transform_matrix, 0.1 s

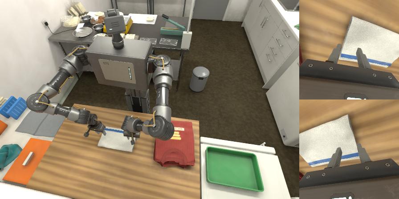R 372 -133 73, 0 10 -99, -4 -99 -10, 45. L 360 107 73, 1 -10 -99, 14 -99 10, 45. Base. Camera 771 368 1143, -58 -16 -79, -23 97 -3
right matrix: 0.999 -0.039 0.001 0.372 -0.039 -0.994 0.102 -0.133 -0.003 -0.102 -0.995 0.073; gripper: 0.045
left matrix: 0.991 0.136 0.011 0.360 0.137 -0.985 -0.101 0.107 -0.003 0.101 -0.995 0.073; gripper: 0.045
base: 0.000 0.000 0.000

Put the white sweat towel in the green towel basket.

right matrix: 0.999 0.040 -0.005 0.372 0.040 -0.993 0.114 -0.133 -0.001 -0.114 -0.993 0.068; gripper: 0.042
left matrix: 0.999 0.049 0.006 0.360 0.050 -0.993 -0.109 0.108 0.001 0.109 -0.994 0.068; gripper: 0.042
